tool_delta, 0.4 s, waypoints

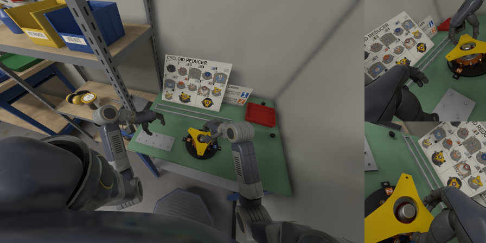R 143 561 316, 0 100 0, -33 0 94, 48, tips 15 13 124, 24 79 126, 6 73 126, -10 40 61, -21 40 55. L -130 516 334, 26 97 -3, -70 16 -70, 64, tips 15 -7 124, 24 -86 126, 6 -86 125, -10 -40 66, -22 -39 60. Base. Head 16 54. Camera 643, 0 81 59, 100 0 0

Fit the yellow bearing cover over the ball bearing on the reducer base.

R497498500500500500485t502521497i499489499m500489497r500501497l500500498 L500500500t500501500i500500500m500500500r500500500l500500500 B500500500
